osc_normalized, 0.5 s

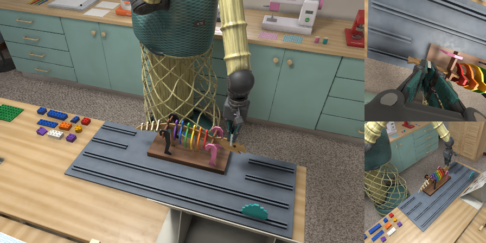R 768 -170 170, 0 0 -100, -71 -70 0, 5. Base. Camera 1408 -691 935, -68 33 -66, 45 89 -1

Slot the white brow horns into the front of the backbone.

[0.001, 0.005, -0.044, 0.000, 0.000, 0.000, 1.00, 0.000, 0.000, 0.000]
